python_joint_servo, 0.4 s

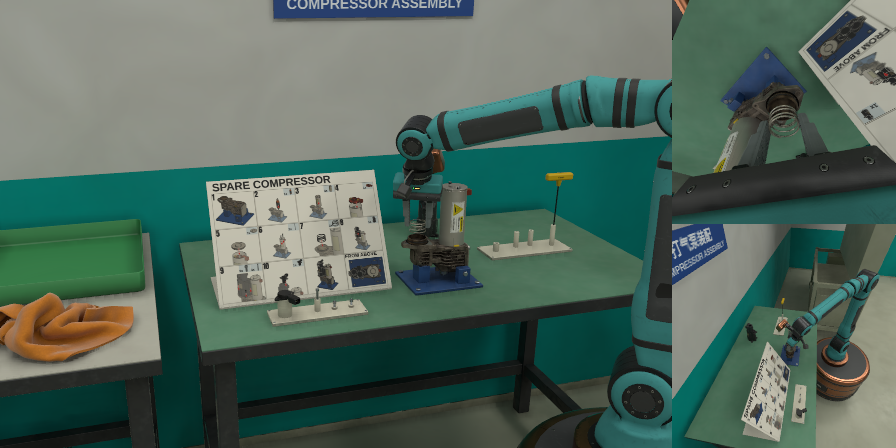R joints -36 -5 111 -16 70 81, 538 281 906, 20 -17 -97, 65 76 0, 40. Camera -814 1163 1444, 85 -42 -32, -44 -90 0
arm.servo_j([-0.634, -0.081, 1.941, -0.271, 1.229, 1.421])
arm.gripper.move(0.040)

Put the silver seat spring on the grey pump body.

arm.servo_j([-0.632, -0.078, 1.949, -0.269, 1.219, 1.414])
arm.gripper.move(0.000)
